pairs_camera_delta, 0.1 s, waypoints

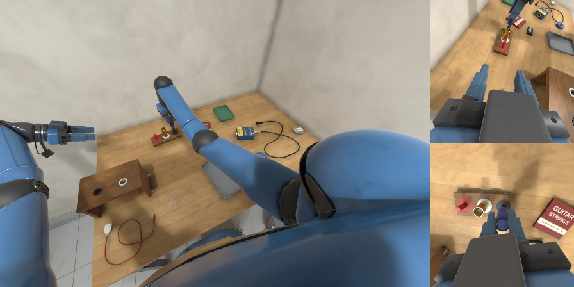R -248 -133 797, -13 51 85, 73 -53 43, 24. L -544 -44 630, 73 -3 69, 59 55 -60, 50. Base. Camera 1438, 0 -63 -78

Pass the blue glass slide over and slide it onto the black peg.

R: position x=+0 y=+0 z=-1 rotation rx=-1.5 ry=+0.8 rz=-0.6 grip=-24 | L: position x=-1 y=+1 z=+0 rotation rx=+0.3 ry=+0.0 rz=-0.2 | base forward=+0 left=+0 turn_left=+0.0
